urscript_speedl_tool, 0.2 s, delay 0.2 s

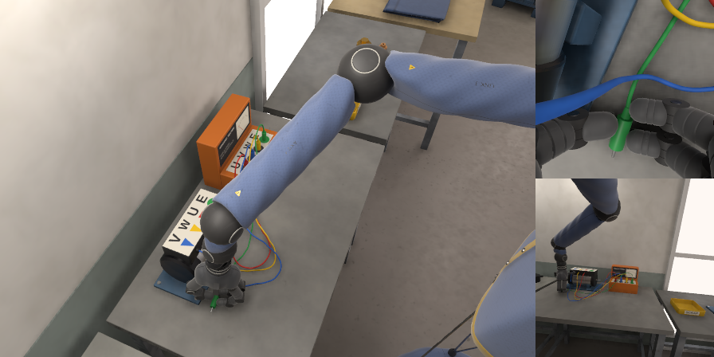R -155 1093 509, -14 99 0, 99 14 -2, 8, tips 0 -18 158, 15 13 160, -15 12 160. Camera 1099, -1 76 65, 100 2 0

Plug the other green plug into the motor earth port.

speedl(in_tool([-0.002, 0.002, -0.004, 0.00, 0.00, 0.00]), a=5)
rq_move(255)
set_thumb([0.000, 0.007, -0.003])
set_index([0.000, -0.006, -0.003])
set_middle([0.000, -0.005, -0.003])
